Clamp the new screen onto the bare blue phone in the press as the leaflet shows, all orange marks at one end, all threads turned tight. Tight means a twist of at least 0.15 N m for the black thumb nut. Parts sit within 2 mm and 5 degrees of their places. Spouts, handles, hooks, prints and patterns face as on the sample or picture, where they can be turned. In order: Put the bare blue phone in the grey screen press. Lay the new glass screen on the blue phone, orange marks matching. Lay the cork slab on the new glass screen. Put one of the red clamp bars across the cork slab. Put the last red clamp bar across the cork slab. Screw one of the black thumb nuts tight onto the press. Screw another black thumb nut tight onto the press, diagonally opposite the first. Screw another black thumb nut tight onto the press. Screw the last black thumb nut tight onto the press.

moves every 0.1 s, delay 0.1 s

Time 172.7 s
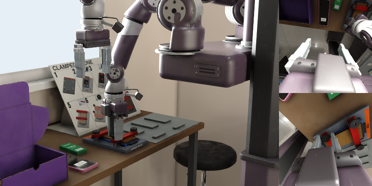C513 R478614583500600501439500579035e512496584 L466552542501600500565500576094e502437528

R501499500500445500500
R501499500500452500500
R501499500499466501482
R501499500499494501500
R501499501500523500500
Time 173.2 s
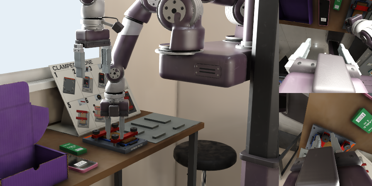C513 R478614583500600500400500498035e512495584 L466552542501600500565500576094e502437528

R502499500501543500500
R502499500500554500500
R502499500500557500500
R502499500500557500490
R502499500500558500500
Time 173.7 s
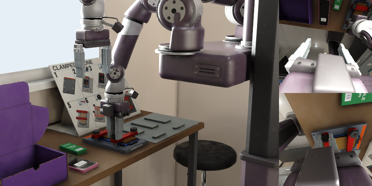C513 R478614583500600501428499569024e512495584 L466552542501600500565500576094e502437528

R502499500500557500500
R502499500500557500500
R502499499500558500500
R502499499500558500500
R502499499500558500500
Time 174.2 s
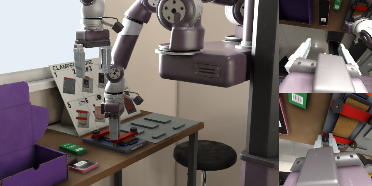C513 R478614583500600500530500595024e512496584 L466552542501600500565500576094e502437528

R502499499500558500500
R502499499500557500500
R502499499500557500500
R501499499500558500500
R501499499500558500500
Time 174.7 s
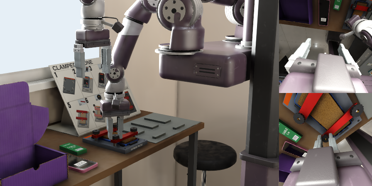C513 R478614583500600500600500505024e512496584 L466552542501600500565500576094e502437527

R501499499500558500500
R501499499500557500500
R501499499500556500500
R501499499500548500500
R501499499500534500511
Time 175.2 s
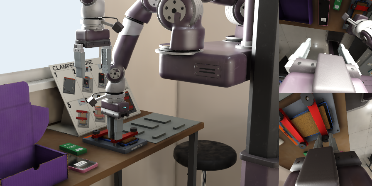C513 R478614583499600500559501419024e512496584 L466552542501600500565500576094e502437527

R501499499500506500500
R501499500499478500500
R501499500499459500500
R501499500500449500500
R501499500500445500500
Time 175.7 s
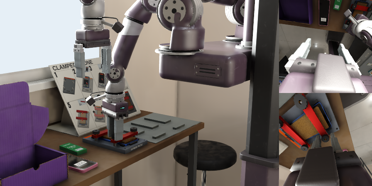C513 R478614583500600500564500423035e512496584 L466552542501600500565500576094e502437527

R501499500500444500500
R501500500500444500500
R501499500500444500500
R502499500500444500500
R502499500500444500500
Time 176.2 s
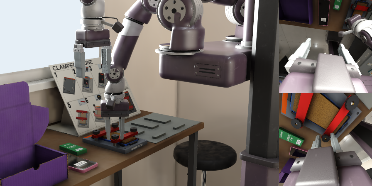C513 R478614583500600500598500519035e512496584 L466552542501600500565500576094e502437528

R502499500500444500500
R501499501499445500500
R501499501499445500500
R501499500500444500500
R501499500500444500500
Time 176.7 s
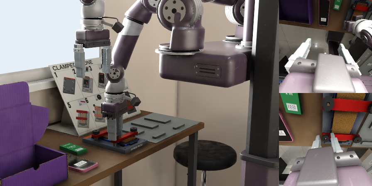C513 R478614583500600500531500595035e512496584 L466552542501600500565500576094e502437528

R502500500500445500500
R501500501500444500500
R501499501500444500500e497498499 Le501500500
R501499500500445501500
R501499500500444501500
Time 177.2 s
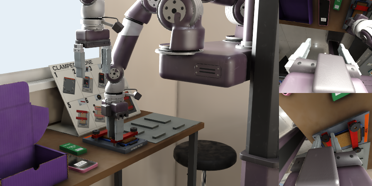C513 R478614583501600500431500572035e512496584 L466552542501600500565500576094e502437527

R501499500500444500500
R501499500500444500500
R501499500500445500500
R501499500500445500500
R501499500500444500500
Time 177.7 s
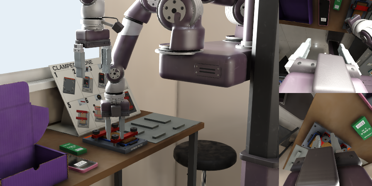C513 R478614583500600500403500474035e512496584 L466552542501600500565500576094e502437527

R501499500500446500500
R501499500500454501500
R501499500499464501500
R502499501500480500500
R501499501500494500500
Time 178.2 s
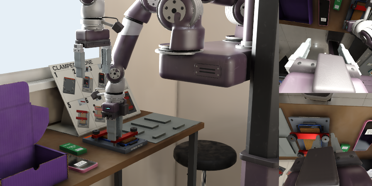C513 R478614583500600500465500406035e512496584 L466552542501600500565500576094e502437527

hold
hold
R502499500500512500482
R502499500500525500500
R502499500500537500500
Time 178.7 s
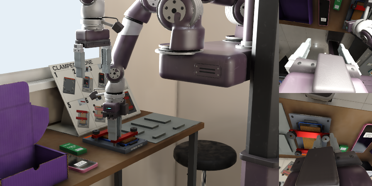C513 R478614583500600500461500408025e512496584 L466552542501600500565500576094e502437527

R502500500500548500500
R502500500500553500500
R502500500500554500490
R502500500500553500500
R502500500500553500500
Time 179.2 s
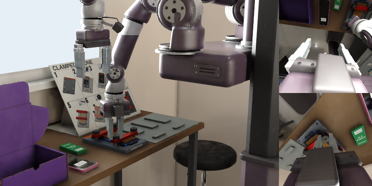C513 R478614583500600500402500482024e512496584 L466552542501600500565500576094e502437527

R502500500500554500500
R502500500500554500500
R502500500500553500500
R502500500500553500500
R502500499500553500500
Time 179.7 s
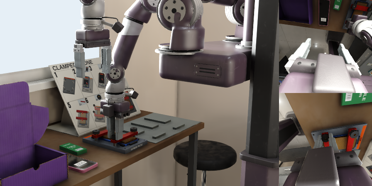C513 R478614583500600500427499568024e512496584 L466552542501600500565500576094e502437527

R502500499500553500500
R502500499500553500500
R501500499500553500500
R501500499500553500500
R501500499500553500500
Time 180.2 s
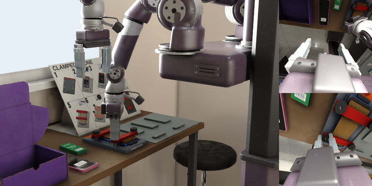C513 R478614583500600500529500596024e512496584 L466552542501600500565500576094e502437527

R501500499500554500500
R501500500500554500500
R501500500500553500500
R501500500500553500500
R501500500500551500500
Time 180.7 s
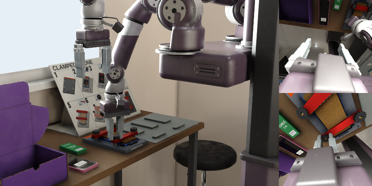C513 R478614583500600500597500524024e512496584 L466552542501600500565500576094e502437527

R501499500500547500500
R501499500500541500500
R501499500500535500500
R501499500500528500500
R501499500500520500500
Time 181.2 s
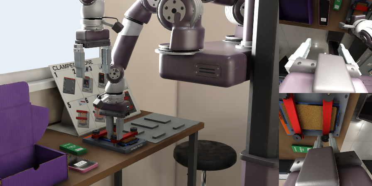C513 R478614583500600500589500454025e512496584 L466552542501600500565500576094e502437527

R501499500500511501500
hold
R501499500500501500500
hold
hold
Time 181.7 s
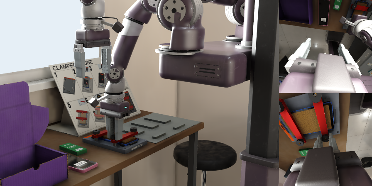C513 R478614583500600500578500438025e512496584 L466552542501600500565500576094e502437527

R501499500500510500500
R501499500500519500500
R502499500500519500500
R502499500500515500500
R502500500500508500500
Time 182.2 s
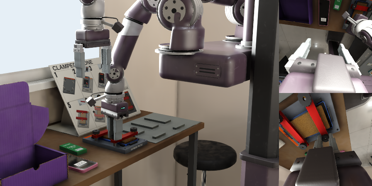C513 R478614583500600500562500421025e512496584 L466552542501600500565500576094e502437527

hold
hold
R502499500500501500514
hold
hold
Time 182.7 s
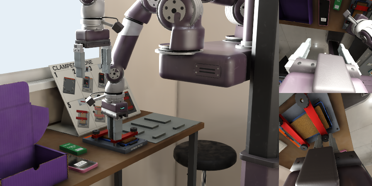C513 R478614583500600500558500419037e512496584 L466552542501600500565500576094e502437527

hold
hold
hold
R501495500
R501488500
R501477500
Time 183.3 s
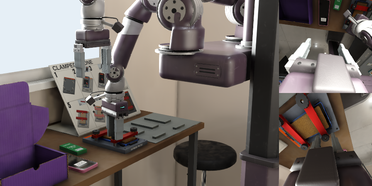C513 R478612583500600500558500418038e513494584 L466552542501600500565500576094e502437527

R501466500500500500540
R501461500500500500540
R501460500500500500539
R501464500
R501470500
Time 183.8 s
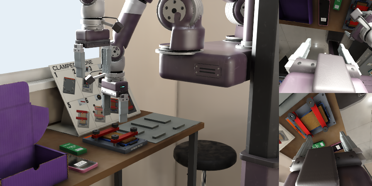C513 R478594583499600500558501418094e516480584 L466552542501600500565500576094e502437527

R501480501
R501489501
R502496500
hold
hold
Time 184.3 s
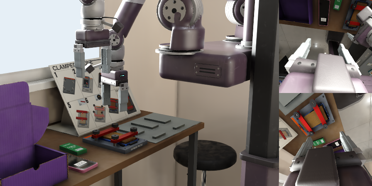C513 R478586583500600500558501418094e519473584 L466552542501600500565500576094e502437527

hold
hold
hold
hold
hold
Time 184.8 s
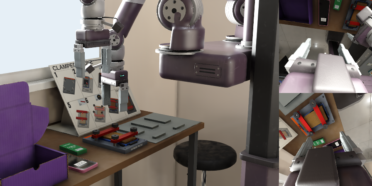C513 R478586583500600500558500418094e518473584 L466552542501600500565500576094e502437527

hold
hold
hold
hold
hold
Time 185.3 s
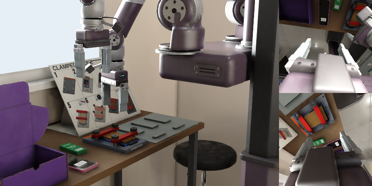C513 R478587583500600500558500418094e518473584 L466552542501600500565500576094e502437527

done
